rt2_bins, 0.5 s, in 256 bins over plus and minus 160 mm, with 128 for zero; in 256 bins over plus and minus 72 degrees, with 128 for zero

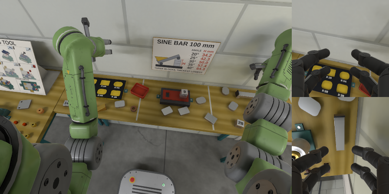R 624 -501 150, 7 -23 -97, 100 -1 8, 40, tips 18 -28 147, 18 28 147, -18 28 147, -18 -28 147. L 575 275 314, 76 16 -63, 21 -98 0, 37, tips 18 26 147, 18 -27 146, -18 -26 147, -18 27 147. Base. Camera 103 8 717, 53 8 -84, 14 -99 0

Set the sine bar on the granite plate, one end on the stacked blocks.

0 128 127 73 128 128 128 173 128 128 128 128 128 128 128 128 128 128 128 128 128 128 128 128 128 128 180 128 128 128 128 128 128 128 128 128 128 128 128 128 128 128
